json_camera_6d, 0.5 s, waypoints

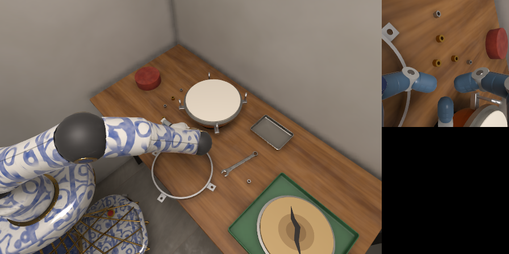R -82 18 903, -42 -11 90, 32 -95 4, 22, tips 0 -19 132, 16 10 132, -16 10 133. Base. Camera 1642, -7 -55 -83
{"arm": {"position": [-0.082, 0.018, 0.903], "rotation": [-0.846, -0.307, -0.436, 0.323, -0.945, 0.038], "gripper": 0.022, "thumb": [0.000, -0.019, 0.132], "index": [0.016, 0.010, 0.132], "middle": [-0.016, 0.010, 0.133]}, "base": [0.000, 0.000, 0.000]}

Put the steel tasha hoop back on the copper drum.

{"arm": {"position": [0.010, 0.123, 0.877], "rotation": [-0.728, 0.565, -0.389, -0.641, -0.763, 0.090], "gripper": 0.022, "thumb": [0.000, -0.019, 0.132], "index": [0.017, 0.010, 0.132], "middle": [-0.017, 0.010, 0.132]}, "base": [0.000, 0.000, 0.000]}
